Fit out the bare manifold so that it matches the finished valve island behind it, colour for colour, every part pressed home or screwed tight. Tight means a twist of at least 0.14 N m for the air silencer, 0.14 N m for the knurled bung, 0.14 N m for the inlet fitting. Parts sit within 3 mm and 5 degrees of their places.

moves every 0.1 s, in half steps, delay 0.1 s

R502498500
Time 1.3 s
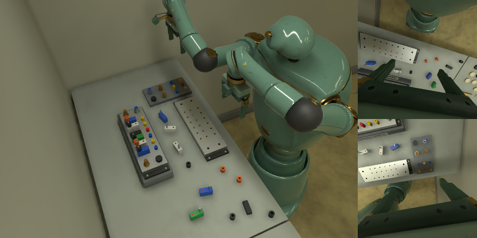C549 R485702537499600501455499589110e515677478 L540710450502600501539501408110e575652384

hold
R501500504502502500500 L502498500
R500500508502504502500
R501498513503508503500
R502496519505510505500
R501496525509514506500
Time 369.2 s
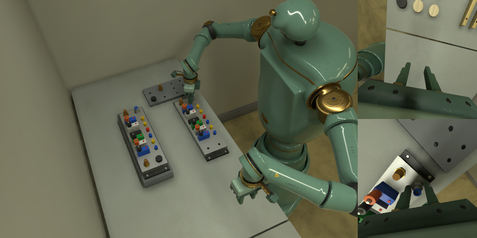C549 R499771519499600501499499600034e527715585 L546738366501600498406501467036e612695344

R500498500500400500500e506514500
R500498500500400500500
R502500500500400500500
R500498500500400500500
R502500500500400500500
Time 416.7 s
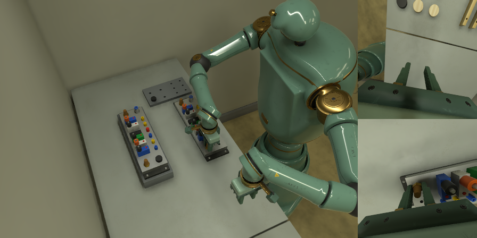C549 R516772445499600501478499597024e511712516 L546738366501600498406501467036e612695344

R502502500500590500500
R502502500500580500500
R502502500500562500500
R502502500500544500500
R502502500500524500500
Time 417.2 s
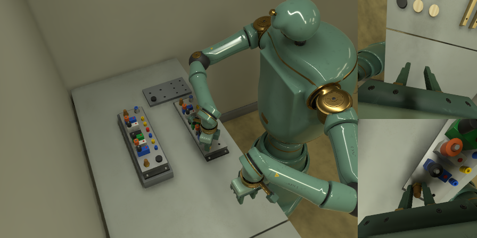C549 R517772445500600501540499591024e510709516 L546738366501600498406501467036e612695344

hold
R502502500500502500500
hold
hold
R502500500500498500515
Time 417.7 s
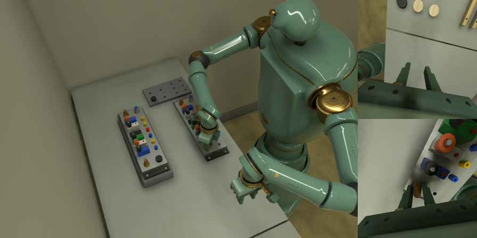C549 R517772445500600501545499589024e510708516 L546738366501600498406501467036e612695344

R502500500500498500510
hold
hold
hold
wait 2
R502498500500484500500
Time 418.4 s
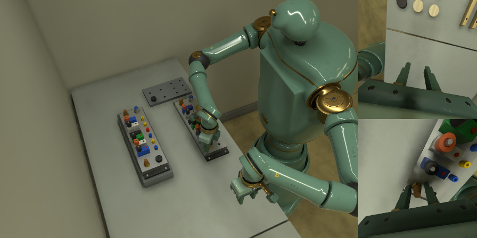C549 R517772445500600501544499590034e510708516 L546738366501600498406501467036e612695344

R502498500500464500500
R500500500500444500500e504516502
R500500502500428500500
R502500502500414500500
R502498500500404500500
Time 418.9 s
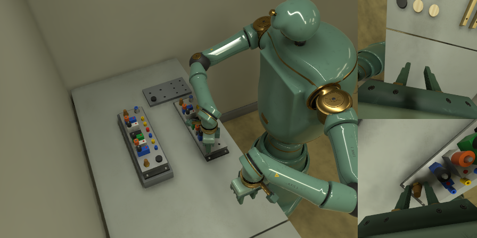C549 R517772445499600501492499600034e511711516 L546738366501600498406501467036e612695344

R502500500500400500500
R500500500500400500500e508522500
R500500500500400500500
R502500500500400502500
R502498500500402502500
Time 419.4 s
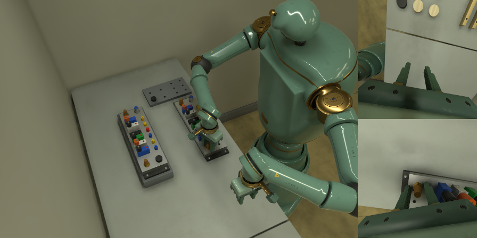C549 R517772444499600500417499555034e512716517 L546738366501600498406501467036e612695344

R502498502500400500500
R500498502500400500500e508520500
R500498500500400500500
R502500500500398500500
R500500500500398502500
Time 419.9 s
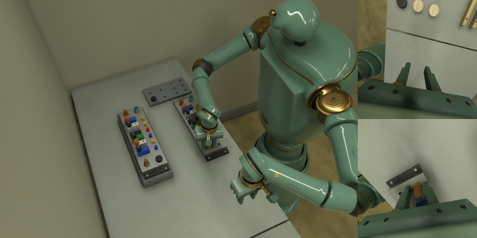C549 R517771443499600499405499468034e514720517 L546738366501600498406501467036e612695344

R500500500500400502500e510518498
R500498500500400500500
R502498500500400500500
R502498500500400502500
R502500502500400502500e512518498
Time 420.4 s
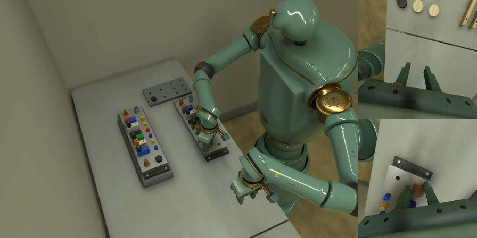C549 R518771443500600498459499409034e516723516 L546738366501600498406501467036e612695344

R500500502500400500500
R500500500500400500500
R500500500500400500500e510518496
R500500500500400502500
R502500500500400500500
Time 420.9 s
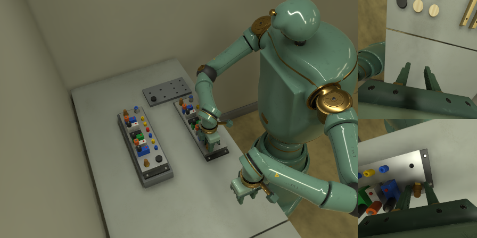C549 R518772444501600499554499416034e519729516 L546738366501600498406501467036e612695344

R502498500500400500500
R502498500500402500500e512516496
R502498500500408500500
R500498500500418500500
R500500502500434502500
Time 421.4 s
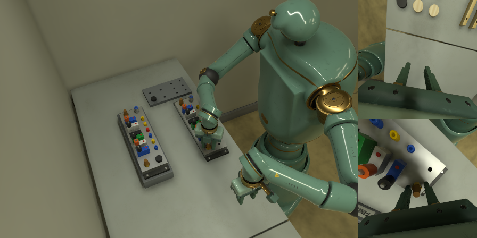C549 R518771445501600501599499485034e521731515 L546738366501600498406501467036e612695344

R500500502500454500500
R500498500500476500500
R500498500
hold
hold
